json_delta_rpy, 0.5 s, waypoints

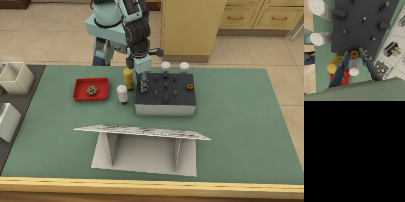R 319 313 124, 1 0 -100, 65 76 1, 38. Camera 838 583 858, -51 -22 -83, -39 92 0

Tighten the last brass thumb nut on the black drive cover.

{"arm": {"position": {"x": -0.2, "y": 0.2, "z": -1.3}, "rotation": {"roll": -0.3, "pitch": 0.4, "yaw": 66.9}}}
